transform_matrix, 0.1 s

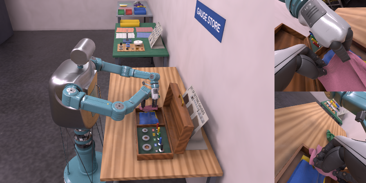R 486 73 110, 0 0 -100, -2 100 0, 0, tips 13 36 123, 22 41 122, 4 48 126. L 571 83 111, 0 0 -100, -20 98 0, 0, tips 14 -36 125, 24 -49 125, 7 -51 125. Base. Camera 551 -1351 1143, -6 84 -53, 100 8 0
right matrix: -1.000 -0.024 0.001 0.486 -0.024 1.000 -0.002 0.073 -0.001 -0.002 -1.000 0.110; gripper: 0.000; thumb: 0.013 0.036 0.123; index: 0.022 0.041 0.122; middle: 0.004 0.048 0.126
left matrix: -0.980 -0.198 -0.003 0.571 -0.198 0.980 0.001 0.083 0.003 0.002 -1.000 0.111; gripper: 0.000; thumb: 0.014 -0.036 0.125; index: 0.024 -0.049 0.125; middle: 0.007 -0.051 0.125
base: 0.000 0.000 0.000

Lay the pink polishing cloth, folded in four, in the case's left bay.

right matrix: -1.000 -0.024 0.000 0.489 -0.024 1.000 -0.004 0.049 0.000 -0.004 -1.000 0.097; thumb: 0.017 0.054 0.116; index: 0.020 0.037 0.120; middle: 0.005 0.037 0.120
left matrix: -0.980 -0.199 -0.001 0.575 -0.199 0.980 0.001 0.060 0.001 0.001 -1.000 0.097; thumb: 0.018 -0.060 0.115; index: 0.020 -0.038 0.121; middle: 0.005 -0.042 0.120
